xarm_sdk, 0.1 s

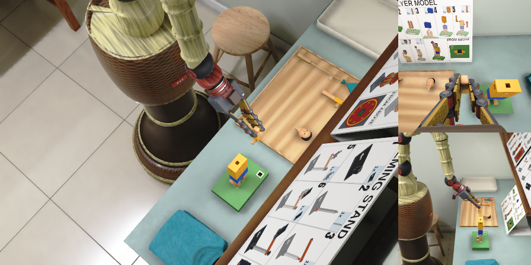R 553 55 260, 64 17 -75, 26 -97 -1, 14. Base. Camera 1010 -304 1541, -39 16 -91, 59 80 -12
arm.set_servo_cartesian([553.5, 54.6, 259.7, -179.6, -41.3, 14.7])
arm.set_gripper_position(90)
base.move(0.0, 0.0, 0.0)

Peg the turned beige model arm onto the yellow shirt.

arm.set_servo_cartesian([566.5, 24.9, 262.2, -179.7, -41.2, 13.2])
arm.set_gripper_position(53)
base.move(0.1, 0.1, 0.0)
